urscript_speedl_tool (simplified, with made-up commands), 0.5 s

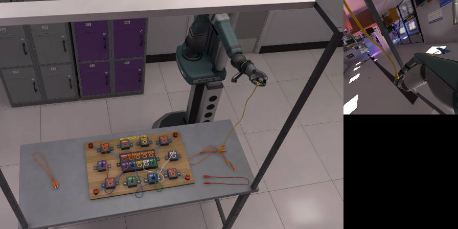R 506 1161 1168, -28 -41 -87, 95 0 -31, 1, tips 14 35 124, 16 58 125, 7 44 64. Base. Camera 1846, 8 77 63, 100 -10 0

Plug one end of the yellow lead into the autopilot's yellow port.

speedl(in_tool([0.000, -0.001, 0.001, 0.00, 0.00, 0.00]), a=5)
rq_move(255)
set_thumb([0.000, 0.000, 0.000])
set_index([0.000, 0.000, 0.000])
set_middle([0.000, 0.000, 0.000])
set_base([-0.080, 0.001, -0.062])
